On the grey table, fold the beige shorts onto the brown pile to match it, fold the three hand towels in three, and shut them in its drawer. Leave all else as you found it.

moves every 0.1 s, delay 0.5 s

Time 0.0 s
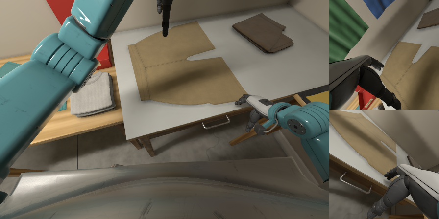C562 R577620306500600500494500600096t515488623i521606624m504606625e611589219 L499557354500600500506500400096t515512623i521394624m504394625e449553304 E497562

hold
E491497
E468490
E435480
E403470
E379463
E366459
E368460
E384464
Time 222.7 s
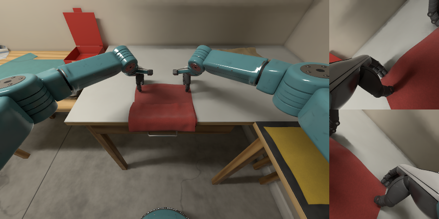C550 R527610382500600497500503600040t515519625i521574625m504574625e574548304 L469610381500600497500497400040t515481624i521426626m504426625e423554301 E500550

Rt500504499i500498500m500498500 Lt500497500i500502500m500502500
Rt500506500i500496500m500496500 Lt500495500i500503501m500504501
hold
Ri500496500m500496500 Lt500495500i500504501m500504501
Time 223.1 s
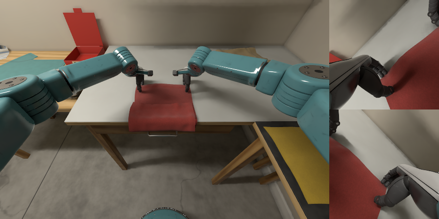C550 R526611382500600497500503600040t515519625i521574625m504574625e574548304 L469611382500600498500498400040t515481624i521426625m504426625e423554302 E500550

Rt500505500i500496500m500496500 Lt500495500i500506500m500505500
Rt500505500i500496501m500496501 Lt500495500i500506500m500505500
Rt500505500i500496501m500496501 Lt500495500i500507500m500505500
R500504500500500500500t500506500i500495500m500496501 Lt500494500i500506500m500505500
Rt500506500i500492500m500495500 Li500507499m500505500
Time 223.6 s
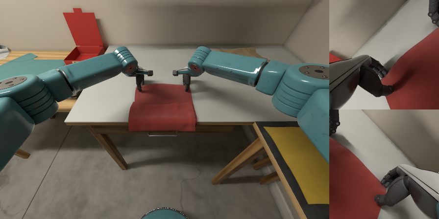C550 R526611382500600497499503600032t515523625i521571625m504570625e574548304 L469611382500600498500498400033t515477625i521429626m504430625e423554302 E500550

R501504499t500506500i500492500m500494500 L500503500t500494499i500507499m500504500
Rt500506500i500493500m500494500 Lt500494500i500506500m500504501
Rt500507499i500492499m500495500 L500503500500500500500t500494499i500505500m500504500
R500504500t500507499i500492499m500495500 L500503500t500495500i500505500m500504500
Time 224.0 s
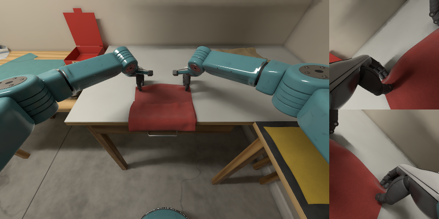C550 R526610382500600498500502600024t515527625i521567626m504566625e574548304 L469611382500600498500498400023t515474625i521436626m504435625e423554302 E500550

R500504500500500500500t500507499i500493499m500495499 Lt500494500i500506500m500505500
Ri500494500m500494500 Lt500494500i500506500
Rt500501500i500494499m500494500 Li500507498m500505500
Rt500501499i500493498m500495500 L499504500500500501500t500498499i499507498m500506500
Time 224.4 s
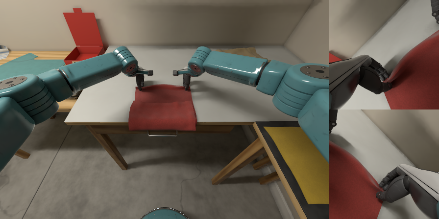C550 R527610382500600498499502600011t515532625i521559626m504559625e574548304 L469611382500600497500497400012t515469625i521443626m504441625e423554302 E500550

R500504500i500497499m500493499
Rt501511497i499494498m500497498 L499504500500500500500i500502499m500507499
Rt502525492i498487494m501494496 Lt501487497i499506498m500503498
R500504500500500500500t504536484i497479489m501491493 Lt503474491i498514494m501506496
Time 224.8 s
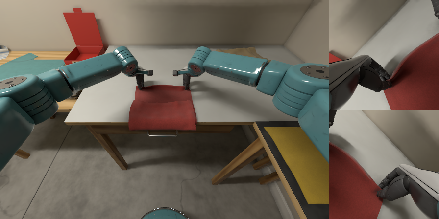C550 R526610382500600498499502600004t515535625i521553626m504554626e574548304 L469610382500600498500498400005t515466626i522447626m504445626e423554302 E500550

Rt505538481i497476487m501489493 Lt504462484i497521489m501510493
Lt505460481i496523487m501512493
R501503500t504537482i497477488 Li495522488
Li496524487
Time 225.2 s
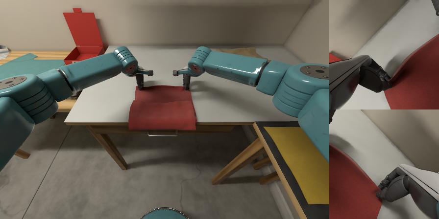C550 R526610382500600498499502600002t515533625i521551626m504551626e574548304 L469610382500600499500499400003t515469625i521451625m504449626e422554302 E500550

R501499502501500500500 L500499502501500500500
R501493505502500500500i497476488 L500493505502500500500
R500490507504500500500m501488494 L499490506504500500500
R500490506506500500500 L500491506506500500500
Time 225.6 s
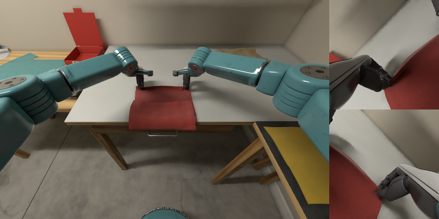C550 R526610382500600499499501600001t516536625i522550626m504552625e574548304 L469610382500600499500499400000t515465625i522451625m504449625e422554302 E500550

R500494505507500500500t504537482 L500494505507500500500
R501497505506500500500i497476487m500487493 L500496505506500500500e496497500
R500499504504500500500 L500498504504500500500
hold
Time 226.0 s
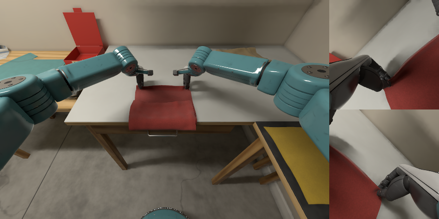C550 R526608383500600502499498600000t515536625i521551626m504552625e575547304 L469608383500600502500502400000t514464625i521450625m505450625e422553301 E500550

L500500500
hold
hold
hold
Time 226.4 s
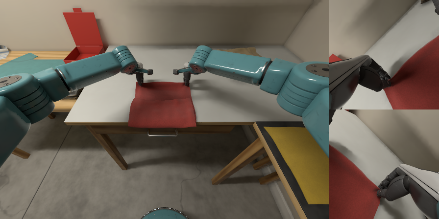C550 R527606386500600509499491600000t516536625i521550626m506552625e576547303 L469606385500600510500510400000t514464625i521450626m505450625e421552301 E500550

hold
R500501499 L499501500
hold
hold
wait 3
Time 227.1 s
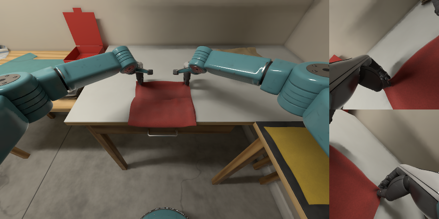C550 R527606386500599510499490599000t516536625i521551626m506552626e576547303 L469606385500599510500510401000t514464625i521450626m505450625e420552301 E500550

hold
R500497498501500500500 L499496498502500500500
R499493495503500500500 L499493495503500500500
R499489492505500500500e511492498 L499490492504500500500
R500487490505500500500 L500488490505500500500
R500486487506500500500 L500486487506500500500
R500486485507500500500 L500485485507500500500
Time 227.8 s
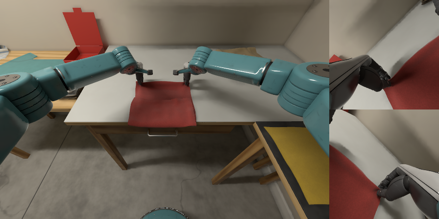C550 R527606385500599511499489599000t516536625i521551626m506552626e577547303 L469605385500599511500511401000t514464625i521450626m505450625e420552301 E500550

R500487483508500500500 L499486483508500500500
R500488482508500500500 L499488482508500500500
R500490480508500500500 L500490480508500500500
R500491479508500500500e514498494 L500491479508500500500
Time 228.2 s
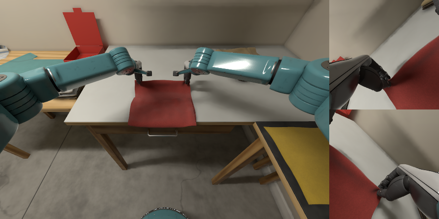C550 R526600381500598519499481598000t516536625i521551626m506552626e583544302 L469600381500598519500519402000t514464625i521450626m505450625e414551299 E500550

R500493478508500500500e511499495 L500492478508500500500
R500493478508500500500e511501495 L500494477508500500500e488501493
R500495477508500500500e509504495 L500496477508500500500e490502493
R500498477508500500500e508505495 L500498477508500500500
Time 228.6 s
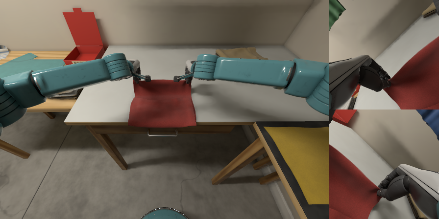C550 R526595374500595531499469595000t516536625i521551626m506552626e590544299 L468595374500595531500531405000t514464625i521450626m505450625e406552296 E500550

R500501477508500500500 L500501478508500501500
R500504478508500500500 L499504478508499501500
R500508479507500500500 L500508478507500500500
R500511479507500499500 L500510479507500500500
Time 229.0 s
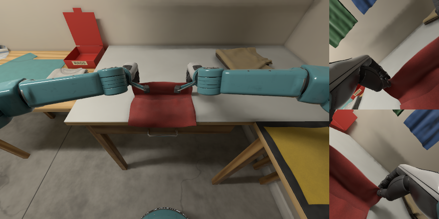C550 R526591365499590543499457590000t516536625i521551626m506552626e595544297 L468591365500590543500543410000t514464625i521450626m505450625e401553292 E500550

R500512479507500499500e499514498 L500512479507500500500
R500512479507500500500e498513499 L500513479507500500500e498512495
R500512479507500501500e498514498 L500513480507500500500
R500512480506500500500e497514498 L500511481506500500500
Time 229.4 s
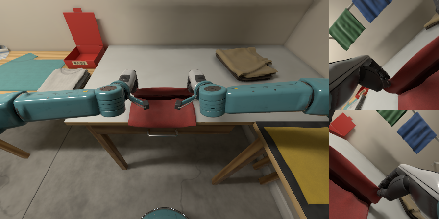C550 R526593355499585553499447585000t516537625i521551626m506552626e597548295 L468593355500585553500553415000t514464625i521450626m505450625e398558289 E500550

R500512482505500500500 L500511482505500500500
R499511484505500500500 L500511484505500500500
R500509487504501500500 L500510487504500500500
R500508489503500500500 L500509489503500500500
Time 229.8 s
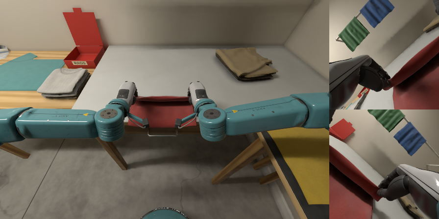C550 R526598345499578563500437578000t516537625i521551626m506552626e597554294 L468598345500578563500563422000t514464625i521450626m505450625e397563287 E500550

R500506492503500500500 L500507492502500500500
R500505495 L500504494502500500500
R500503497 L500502497
R500501499
